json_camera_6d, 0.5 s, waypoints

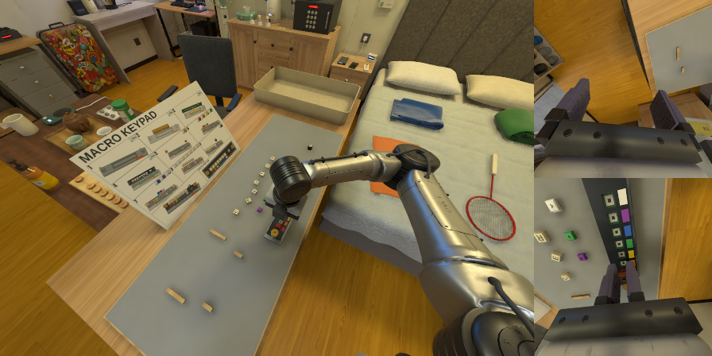R 49 102 520, 0 58 81, 88 39 -27, 13. L -449 224 126, 0 58 81, 87 -40 29, 94. Base. Head -30 54. Camera 571, 0 -58 -81
{"right": {"position": [0.049, 0.102, 0.520], "rotation": [0.473, -0.718, 0.511, 0.881, 0.386, -0.275], "gripper": 0.013}, "left": {"position": [-0.449, 0.224, 0.126], "rotation": [-0.497, -0.705, 0.507, 0.868, -0.403, 0.289], "gripper": 0.094}, "base": [0.000, 0.000, 0.000], "head": [-0.518, 0.947]}

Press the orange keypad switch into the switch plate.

{"right": {"position": [0.049, 0.107, 0.527], "rotation": [0.481, -0.712, 0.511, 0.877, 0.394, -0.277], "gripper": 0.000}, "left": {"position": [-0.449, 0.224, 0.126], "rotation": [-0.497, -0.704, 0.507, 0.868, -0.403, 0.290], "gripper": 0.094}, "base": [0.000, 0.000, 0.000], "head": [-0.516, 0.947]}
